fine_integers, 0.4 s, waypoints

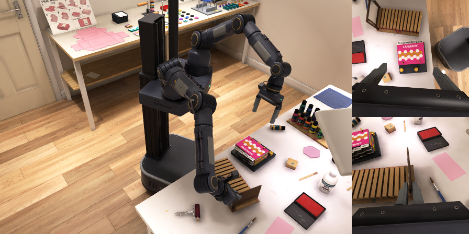R 547 -550 850, 46 53 -71, 76 -65 0, 10. L 536 -174 997, -7 -33 -94, -80 59 -14, 110. Base. Camera 623 -1262 1826, -35 69 -64, 89 45 0
54685,-55003,84966,-24086,-10996,-9853,990,53591,-17401,99743,12792,-26016,3963,11000,0,0,0

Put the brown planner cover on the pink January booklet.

54662,-55063,85019,-24095,-10999,-9850,0,53604,-17404,99715,12789,-26017,3977,11000,6,2,2
